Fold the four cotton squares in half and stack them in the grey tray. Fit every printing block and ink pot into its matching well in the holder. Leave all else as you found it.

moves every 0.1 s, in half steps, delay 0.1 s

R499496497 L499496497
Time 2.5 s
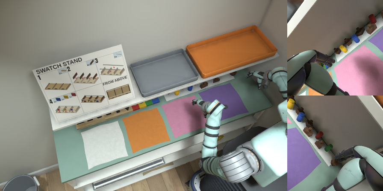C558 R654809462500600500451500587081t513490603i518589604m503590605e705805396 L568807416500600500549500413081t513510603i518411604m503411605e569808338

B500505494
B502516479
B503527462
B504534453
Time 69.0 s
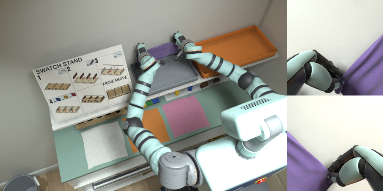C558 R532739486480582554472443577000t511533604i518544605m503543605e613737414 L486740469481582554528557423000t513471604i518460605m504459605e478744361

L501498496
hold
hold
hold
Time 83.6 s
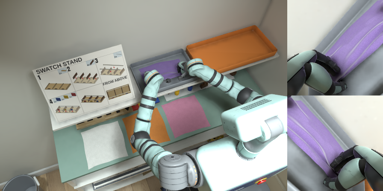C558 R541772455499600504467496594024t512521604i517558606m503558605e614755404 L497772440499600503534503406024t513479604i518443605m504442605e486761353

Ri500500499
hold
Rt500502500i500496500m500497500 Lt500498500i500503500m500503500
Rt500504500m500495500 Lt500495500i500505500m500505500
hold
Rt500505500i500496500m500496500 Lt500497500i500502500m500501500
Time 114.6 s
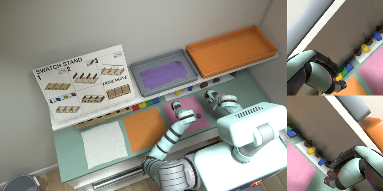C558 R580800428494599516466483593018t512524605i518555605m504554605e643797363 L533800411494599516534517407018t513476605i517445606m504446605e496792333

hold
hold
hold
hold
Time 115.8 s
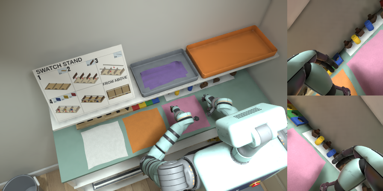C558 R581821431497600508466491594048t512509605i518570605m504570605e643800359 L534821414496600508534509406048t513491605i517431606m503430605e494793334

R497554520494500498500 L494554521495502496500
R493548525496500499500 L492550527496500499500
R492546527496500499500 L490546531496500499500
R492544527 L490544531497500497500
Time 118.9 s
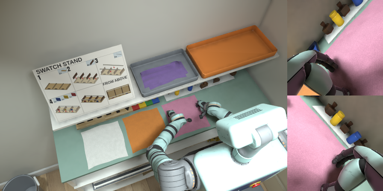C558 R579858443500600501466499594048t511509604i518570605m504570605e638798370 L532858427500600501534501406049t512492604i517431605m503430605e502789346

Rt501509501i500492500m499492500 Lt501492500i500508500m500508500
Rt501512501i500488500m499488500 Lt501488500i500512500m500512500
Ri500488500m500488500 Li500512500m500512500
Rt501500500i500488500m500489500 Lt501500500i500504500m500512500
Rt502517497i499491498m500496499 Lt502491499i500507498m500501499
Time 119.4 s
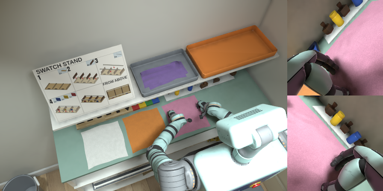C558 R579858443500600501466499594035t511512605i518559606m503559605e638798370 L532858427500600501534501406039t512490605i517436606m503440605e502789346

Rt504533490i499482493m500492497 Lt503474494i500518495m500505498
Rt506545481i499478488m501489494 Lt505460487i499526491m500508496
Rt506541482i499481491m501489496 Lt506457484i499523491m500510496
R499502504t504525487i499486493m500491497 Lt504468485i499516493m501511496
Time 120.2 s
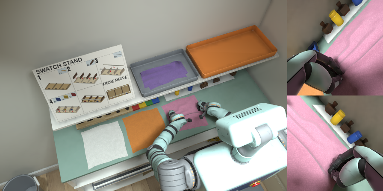C558 R579859443500600502466498594000t511541598i518539601m504544601e638798370 L532859427500600501534501406000t514463600i520455602m504457601e502789346

Ri500514505m500511505 Lt502488495i498513495m500503500
Rt502490503i500513503m500511504 Lt502495499i499510497m500501501
Rt502490503i499511503 Lt501499501i501507499m500499502
Rt502490502i499511502m500509503 Lt502501501i501505499
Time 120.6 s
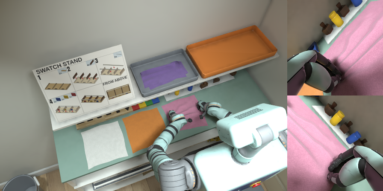C558 R579859443499600502466498594003t512533603i518548604m504550604e638798370 L532859427500600502534502406000t512462600i516455604m504459602e502789346

Rt502490502i499509502m499508503 Lt501502502i501503500m500498502
Rt502490502 Lt500503502
Rt501491502 Lt500504502i500502500
Rt501491502 Li500501500m500500501
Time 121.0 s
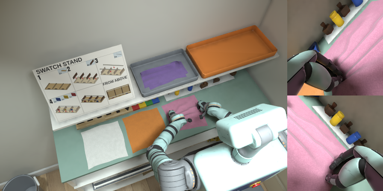C558 R579858443499600502466498594011t513529604i517553605m503553605e638798370 L532858427500600502534502406000t513465602i518456605m504457604e502789346

Lt501503501
Lt501503501
Rt501491502
Rt501490502i501504501m500505502
Lt500502501
Ri501503501
Li500499501
Ri501502501m500504502
Rt501490502i501502501
Ri501501501 Li501500500
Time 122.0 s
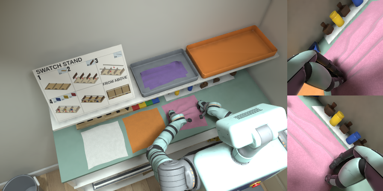C558 R579858443499600502466498594013t513528604i518554606m503553606e638798370 L532858427500600502534502406000t513468604i518457605m504457605e502789346

Rt501488502i501503501m500505502 Li500499500
R501506496t501482501i501510500m500512501 L497506497t500505501i500496501m500496501
R501502496t501474500i501517499m500519500 L500502496t500513502i501485502m499485502
R501500496t501467498i500524498m500525499 L498498495t500521501i500475501m500480501
R501496496t500470497i499513499m500521498 L497496497t500522500i500478500m500478500
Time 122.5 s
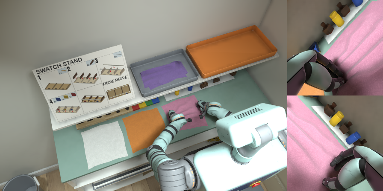C558 R579858443499600502466498594036t514516605i519564606m504565606e638798370 L532858427500600501534501406008t513472604i518453606m504450605e502789346

R501494496t500478496i499503500m500506499 L499494497t500520499i499477498m500480499
R499490497t500498499i499496500m500495500 L501490498t500515499i499483498
R499488497t499513501i500496500m500491500 L501488498t500505500i500493500m500495500
R501488498t499516502 L499490497t500499500i500501500m500501500
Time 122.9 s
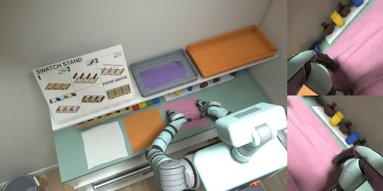C558 R579857443500600502466498594067t514494603i518571605m504575605e638798369 L532857427500600501534501406055t513495604i517426604m503428605e501789345

R501492498t499512501m500497500 L499492497t500496500
Li500503500
hold
hold
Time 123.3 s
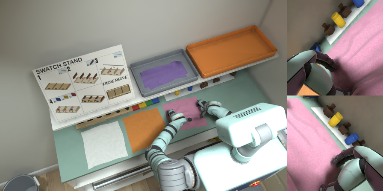C558 R579856443500600502466498594049t513508604i518570605m504570605e639798369 L531856427500600501534501406049t513492604i517429605m504430605e501789345

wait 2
R500492494 L500492496502500501500
R501486487504500501500 L499486491504500501500
R502478479506500502500 L498480484506500502500e482504487
R503474471507500503500 L498476478507500503500e477506481
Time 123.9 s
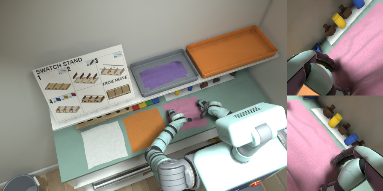C558 R579855442499600503466497594049t513508604i518570605m504570605e639799368 L531855427499600502534502406049t513492604i517430605m504430605e500789344

R501480464509500504500e521506467 L499482474509500504500
R501490460507500503500 L499488474509500504500
R503496458507500503500 L500496472507500503500
R504500456507500503500 L498500471507500503500
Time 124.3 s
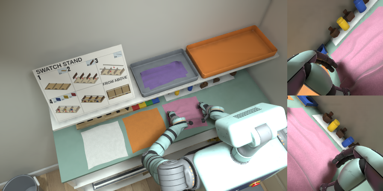C558 R579851435497600509467491594049t513508604i518570605m504570605e643800360 L531851422497600509534510406049t513492604i517430605m504430605e496791338

R502500456507500503500 L498500471507500503500
R501500458507500503500 L498500471507500503500
R502500467506500502500 L498500478506500502500
R502500479504500501500 L499498485504500501500
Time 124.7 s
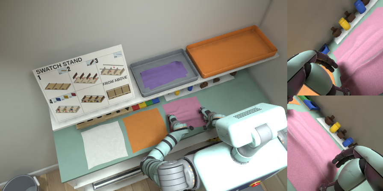C558 R580851426495599515467484593049t513508604i518570605m504570605e646801350 L531851416495599515534515407049t513492604i517430605m504430605e494794332

R502498490
hold
R500498500
hold
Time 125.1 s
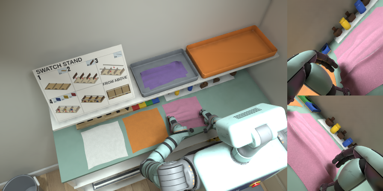C558 R580851423494599516467483593049t513508604i518570605m504570605e647801347 L531852414494599516533517407049t513492604i517430605m504430605e494794330

L501498498
hold
R501498498 L501498498
R500502500 L500502500
R500506500 L500506500
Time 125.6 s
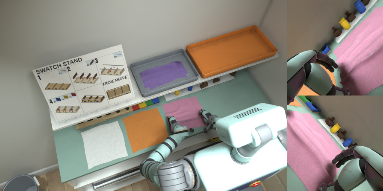C558 R580852424494599516467483593049t513508604i518570605m504570605e646801347 L531852414494599516533517407049t513492604i517430605m504430605e494795330

R500512500 L498512499
R500516500 L498514499
R498514499 L500514500
R499510497 L500512500
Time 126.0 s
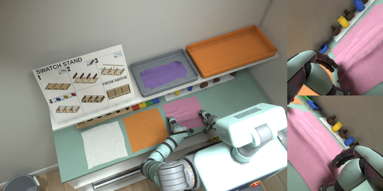C558 R580855424494599516467483593049t513508604i518570605m504570605e646802348 L531855415494599516534517407049t513492604i517430605m504430605e495795331

R501508498 L501510498
R501508498 L501506498
R501506498 L499506497
hold
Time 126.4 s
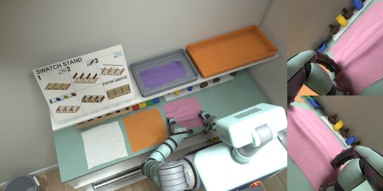C558 R580857424494599516467483593049t513509604i518570605m504570605e645802348 L531857415494599516533517407049t512491604i517430605m504430605e496795331

hold
Rt500499501 Lt500502501
hold
Lt501502501
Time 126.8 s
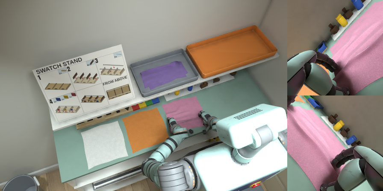C558 R580857424494599516467483593048t512509604i518570605m504570605e645802348 L531857415494599516533517407048t512490604i517430605m504430605e496795331

hold
R502506501 L501506498
R504506500t500498500 L502506494t501503500
R508506497 L505506491
R508506495t500497500 L507506488t501506500e500502496
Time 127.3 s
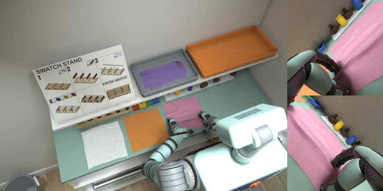C558 R580857423494599516467483593047t513511605i518570605m504570605e645802348 L531857414494599516533517407045t512488604i517430605m504430605e496795331

R508506495 L509504486
R509504493 L510504485t502511501
R509504493t498493500 L510504485t502513501
R511504494t497491500 L510504485t503515501
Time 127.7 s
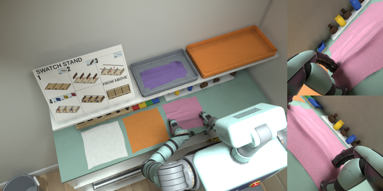C558 R581857423494599516467483593043t515514604i518570605m504570605e646802347 L532857412494599516533517407041t512483604i517430605m504430605e496795330

R512504492t496489500 L513504483t503517500
R512504492t496488500 L513504483t503518500
R510504491t495487500 L511504483t503519500
R510504491t495486500 L511504483t503519500
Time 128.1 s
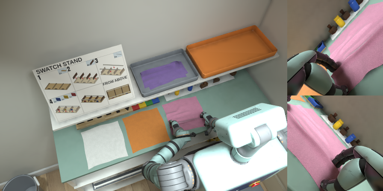C558 R582857422494599516467483593043t515515604i518570605m504570605e647801346 L534857409494599516533517407043t512486604i517430605m504430605e496796328

R512504492t494485500 L511504483t503519499
R512504492t494484499 L510506485t503519499
R509504493t494483499 L509506486t503518498
Rt494484499 Lt503519498
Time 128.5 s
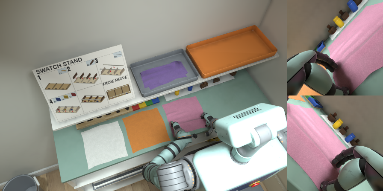C558 R583857421494599516467483593046t514512604i518570605m504570605e649801345 L536857407494599516533517407047t513489605i517430605m504430605e497797326

Rt494484499
hold
R507506494t495485498
L505506493t503515498
R507504494 L505504493t503514498
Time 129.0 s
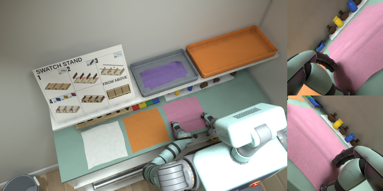C558 R583857421494599516467483593048t512509605i518570605m504570605e649801344 L536857407494599516533517407050t513492604i517430605m504430605e497797326

R506500496 L505502493t503513499
R506494496 L504494495t503510499
R503486497t498492499e510496502 L501484496t502507499
R499478502t501502500 L499478502t501499499
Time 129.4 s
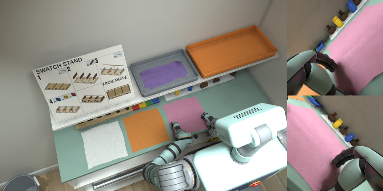C558 R584857420494599516467483593058t509499604i518570605m504570605e649801344 L537857406494599515533516407057t515499603i517430605m504430605e497797325

R498478510498498499500t504510501 L499478508500500500500t498492501
R495480519496498499500t504511501 L495482519496500499500t497491501
R492484533493500497500t503508501 L492484531491500496500t497493501e496488533
R492488542489500496500 L492486538489500496500t499496501e497484542
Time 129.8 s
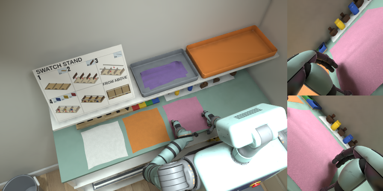C558 R584852422494599515466484593053t511504604i518570605m504570605e650800347 L536853408494599515533516407053t514496604i517430605m504430605e497797326

R492488544489500496500 L492488542489500496500
R492492542491500496500t500501500 L492492542491500496500
R491494539493500497500t500501500 L490494537493500497500t500499500
R491496535494500498500 L491496535494500498500
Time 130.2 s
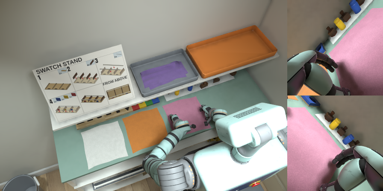C558 R582851432497600507466493594049t513508605i518570605m504570605e646800358 L534851418497600506534507406050t513492604i517430605m504430605e497793335

R491498535494500498500 L489500534494500498500
R493500529 L491500529
R495500519498500499500 L495498519499500497500
R497498507 L497498507499500497500
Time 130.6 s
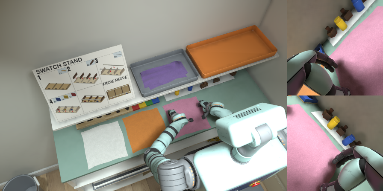C558 R580851440499600502466498594049t513509605i518570605m504570605e642799366 L532851425499600502534502406049t513491604i517430605m504430605e499790342

hold
L499496497
hold
hold
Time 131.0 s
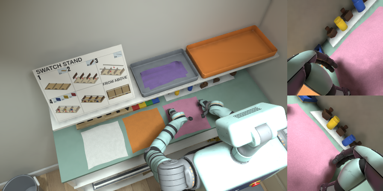C558 R580851441499600502466498594049t513509605i518570605m504570605e641798367 L532851426500600501534501406049t513491604i517430605m504430605e499789344

R500498500
hold
L498500499
hold
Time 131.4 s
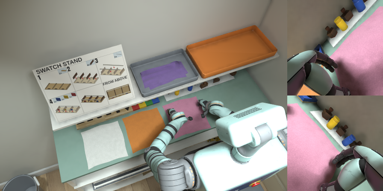C558 R580852441499600502466498594049t513509605i518570605m504570605e641798367 L532852427500600501534501406049t513491604i517430605m504430605e499789344

hold
hold
R499500497500502500500 L501502498
R500506496 L500506496500502500500
R500516494500504500500 L500514494500506500500
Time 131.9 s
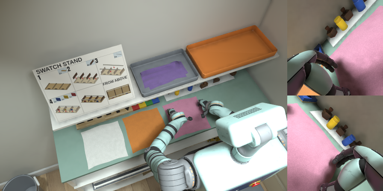C558 R580852441499600502467498594049t513509605i518570605m504570605e641798367 L532852427500600501534501406049t513491604i517430605m504430605e499789344

R500522494500508500500 L500522494500508500500
R500520494 L500520496500506500500
R500514496500504500500 L500514496
R501512496 L500512496500502500500e500496506
